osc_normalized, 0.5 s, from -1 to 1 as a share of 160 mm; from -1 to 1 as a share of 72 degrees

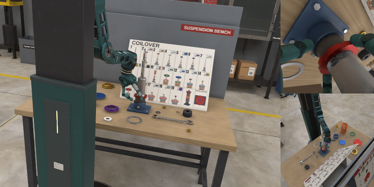R 423 -136 80, 16 -48 -86, 28 -82 51, 73, tips 0 -34 150, 43 25 152, -44 26 153. Base. Camera -982 -560 692, 89 26 -37, 31 -95 9

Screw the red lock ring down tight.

[0.106, -0.007, -0.004, 0.004, 0.001, -0.587, 0.16, 0.000, -0.073, 0.010, 0.065, 0.034, 0.015, -0.066, 0.042, 0.010, 0.000, 0.000, 0.000]
